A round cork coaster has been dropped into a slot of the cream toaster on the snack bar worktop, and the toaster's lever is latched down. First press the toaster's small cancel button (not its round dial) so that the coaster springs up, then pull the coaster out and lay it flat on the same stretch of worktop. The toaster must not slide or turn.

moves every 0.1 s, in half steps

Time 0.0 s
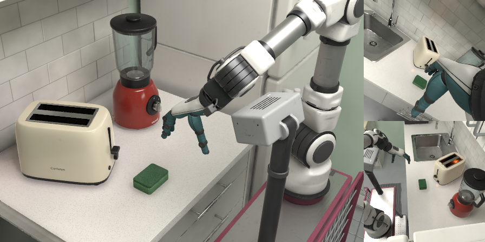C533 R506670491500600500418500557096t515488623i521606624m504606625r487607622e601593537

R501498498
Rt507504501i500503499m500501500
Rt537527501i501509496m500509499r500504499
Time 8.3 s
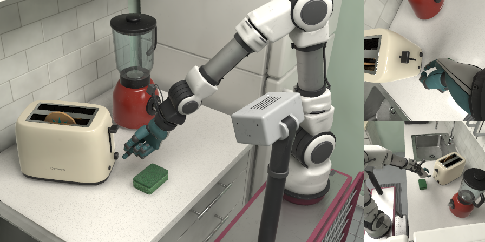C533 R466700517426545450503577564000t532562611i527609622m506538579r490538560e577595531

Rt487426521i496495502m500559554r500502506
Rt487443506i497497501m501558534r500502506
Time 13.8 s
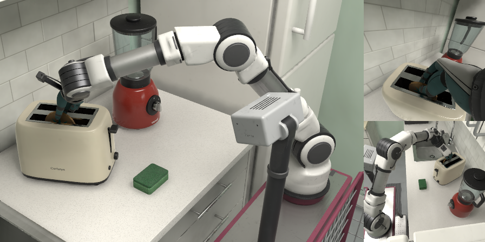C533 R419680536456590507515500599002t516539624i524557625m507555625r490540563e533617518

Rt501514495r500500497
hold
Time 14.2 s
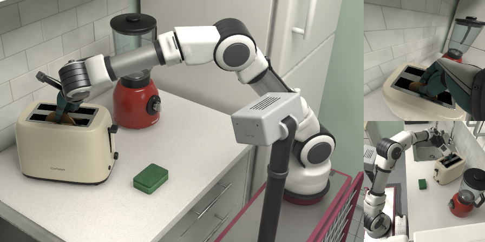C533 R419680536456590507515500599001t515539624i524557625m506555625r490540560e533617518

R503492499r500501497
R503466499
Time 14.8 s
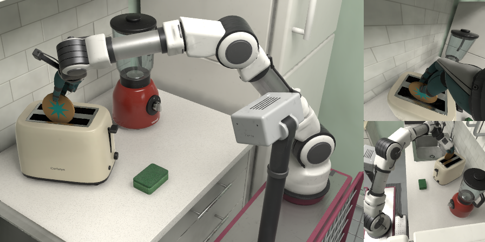C533 R419663536456590507515500599001t515539624i524557625m506555625r490542557e534616519

R503442499r500501499
R503468499
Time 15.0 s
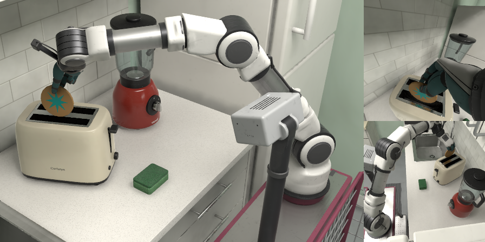C533 R419658536456590507515500599001t515539624i524557625m506555625r490543556e534616520

hold
R503496499500500500500
hold
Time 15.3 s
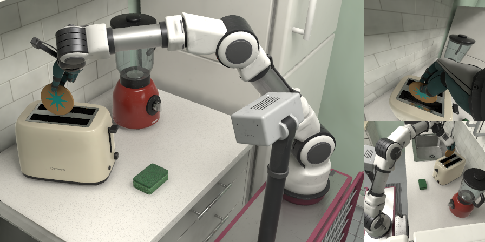C533 R419658536456590507515500599001t515539624i524557625m506555625r490543556e534616520

R506496502498498499500
R527492513492494498500
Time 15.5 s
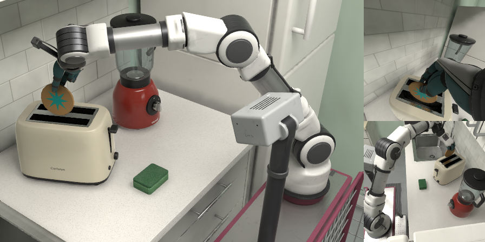C533 R419658536457590505514501599001t515539624i524557625m506555625r490543556e535615520

R554486527485488495500
R580488540478482491500
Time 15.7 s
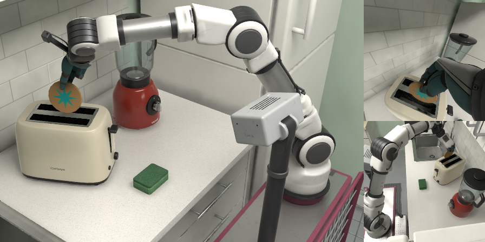C533 R426657539458591498509507599001t515539624i524557625m506555625r490543556e540611523

R592494541474478490500
R596506541472476489500
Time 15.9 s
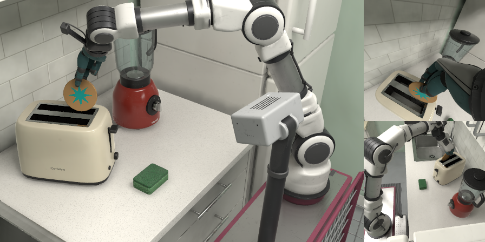C533 R436657543462591485501516599001t515539624i524557625m506555625r490543556e550605529

R595514538472476489500
R594524535472476489500
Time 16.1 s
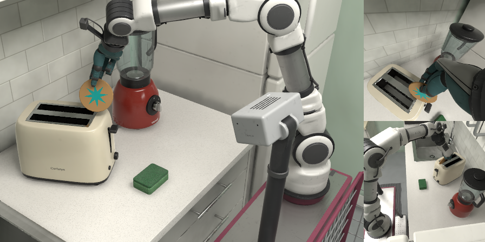C533 R446659546468591473493526596001t515539624i524557625m506555625r490543556e560600534

R594532534471476491500
R595542532471478491500
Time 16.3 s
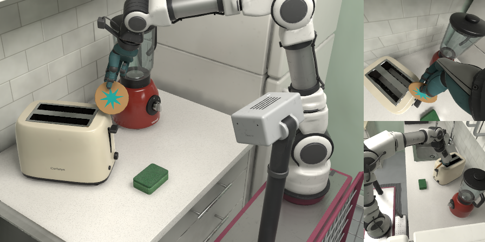C533 R456663549473588461486536592001t515539624i524557625m506555625r490543556e569597537

R591550530472480489500
R588556527471480491500
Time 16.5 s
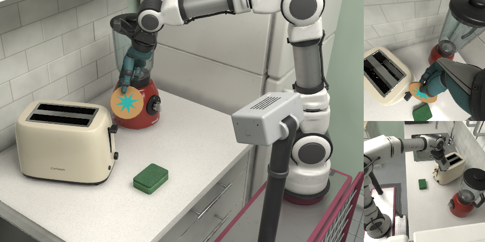C533 R465669552479584451481546587001t515539624i524557625m506555625r490543556e576596539

R584562526469482490500
R581566523469484492500
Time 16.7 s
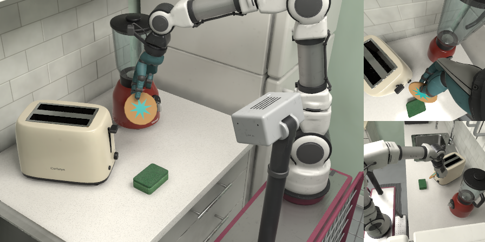C533 R474676554485579440478556580001t515539624i524557625m506555625r490543556e580595540

R577572522469486492500t501513496i498493498
R576578519468490494500
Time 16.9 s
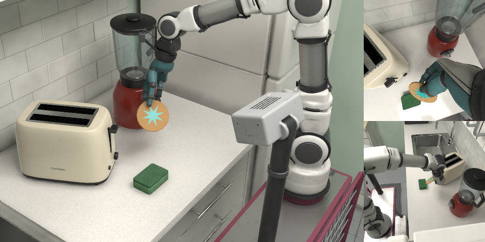C533 R482683556489572431475565572001t515539624i523556625m506555625r490543556e582595542

R571582516468492494500
R567588515470494497500
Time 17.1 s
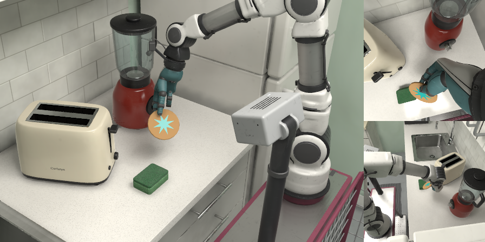C533 R489692558492563423475573563001t515539624i523556626m506555625r490543556e581595543

R559590512470494497500
R553598510469496499500
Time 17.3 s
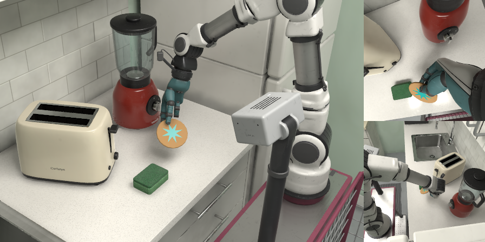C533 R495702559493554416474580554001t515539624i523556626m506555625r490543556e577596546

R544598507471500499500
R532586504477500501500
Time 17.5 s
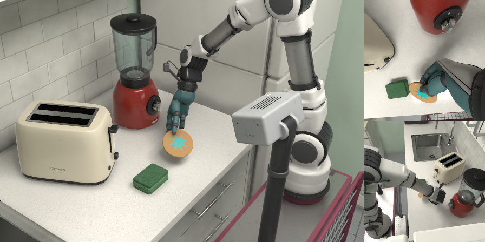C533 R499711559493545411474585546001t515539624i523556626m506555625r490543556e571598551

R523574501483500501500
R513554498
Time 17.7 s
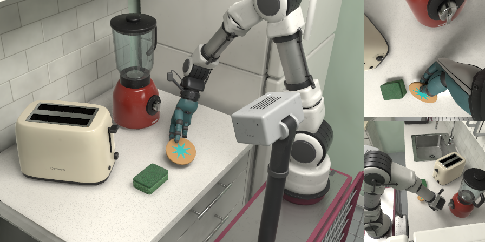C533 R501719559493540409474588541001t515539624i523556626m506555625r490543556e565600556

R507536498498500499500
R503516499
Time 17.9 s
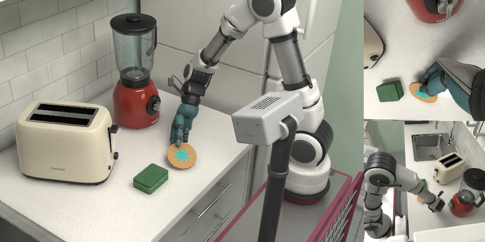C533 R502722559493540409474588540001t515539624i523556626m506555625r490543556e562602558

R501504498
hold
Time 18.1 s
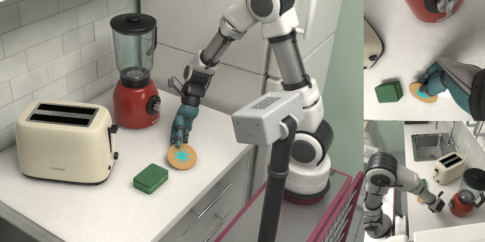C533 R501722559493540409474588540001t515539624i523556626m506555625r490543556e561602559

hold
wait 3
R499498496
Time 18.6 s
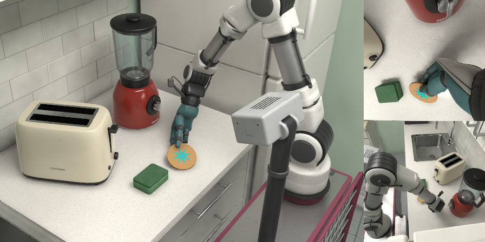C533 R501722559493540409474588541001t515539624i523556626m506555625r490543556e561602559

hold
hold
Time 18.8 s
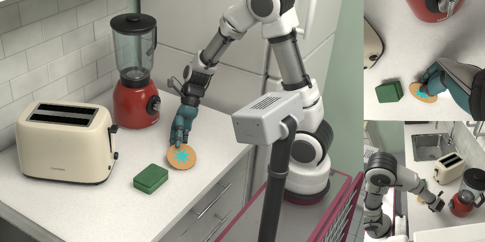C533 R501722559493540409474588541001t515539624i523556626m506555625r490543556e561602558

hold
Rt500506498i500496499m500496499
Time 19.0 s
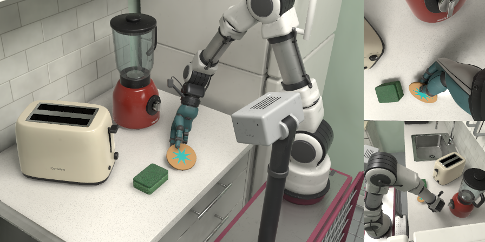C533 R501722559493540409474588541002t515539624i523556626m506555625r490543556e561602559

Rt499500500i500499500m500499500
Rt500498500i500502500m500502500
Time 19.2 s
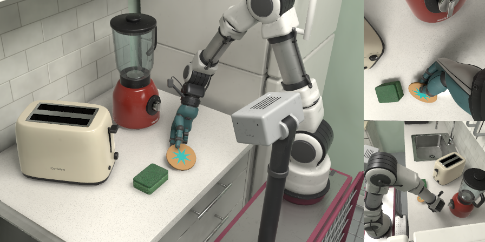C533 R501722559493540409474588541003t515538625i523557626m506555626r490543556e561602559

Rt500496500i500505500m500504500
Rt500493499i500509500m500508499r500499502
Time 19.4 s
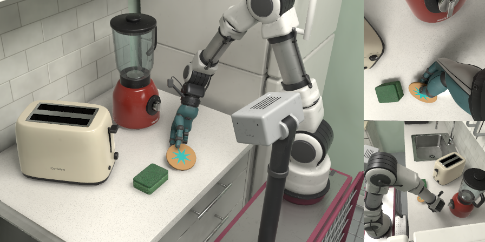C533 R501722559493540409474588541008t515536625i523560626m506558626r490543556e561602559

Rt500493500i500505500r500499505
Rt500496500r500499505
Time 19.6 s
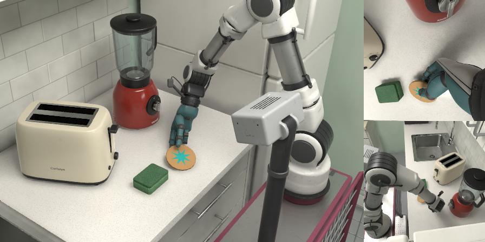C533 R501722559493540409474588541018t515531624i523564626m506563625r490542559e561602558

Rm500501500r500499506
R501498496508500502500t500497500i500502500m500503500r500499505
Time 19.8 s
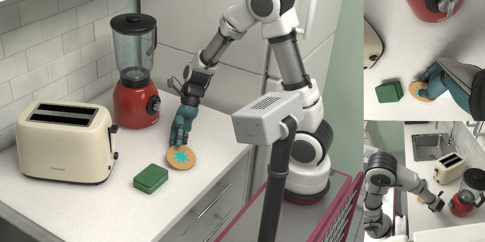C533 R501722559493540409474587541018t515530624i523564626m506564625r490541563e561602558

R504502493518500508500r500499504
R505502491527500513500t500495500i500504500m500504500
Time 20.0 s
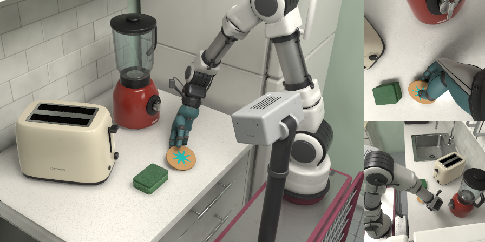C533 R502723559491547412471583548023t515528624i523566626m506566625r490540565e563601557

R504500495527500513500
R500498500524500510500t500496500i500504500m500503500r500500501
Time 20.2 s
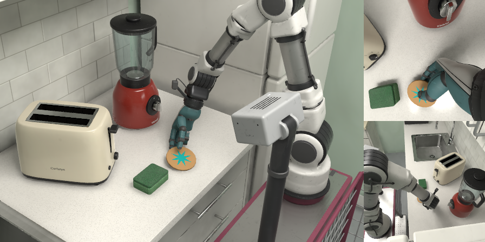C533 R502723559489555417467577555027t515526624i523568626m506568625r490540565e567599554

R498498508518500508500m500503500
R494498513513500506500
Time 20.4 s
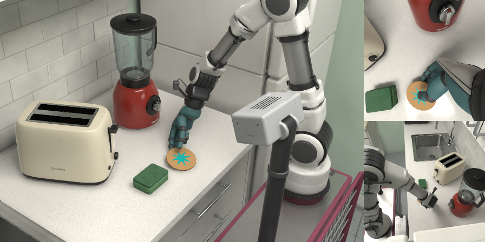C533 R501724560488560421465572560030t515524624i523570626m506569625r490540566e569598552

R490498520
R488488526t500497500i500503500m500506501
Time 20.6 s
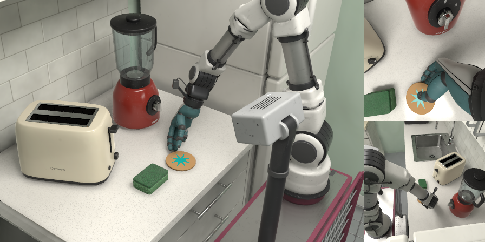C533 R500724563487561422465571561031t515524624i523570626m506569625r490540566e568598553

R487472529
R489450528t500490500i500509499m500511500
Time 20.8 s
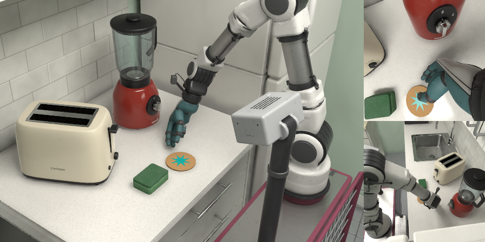C533 R498720566487561422465571561037t515521624i523573626m507574626r490540566e569598553

R490428526m500507500
R492416518t500490500i500509500m500507500
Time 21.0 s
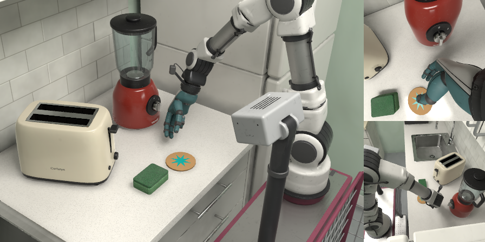C533 R497712569487561422465571561050t515515624i523579625m507580625r490540566e572597551

R495420511t500487500i500513500m500511500
R496434505t500491500i500509500m500509500
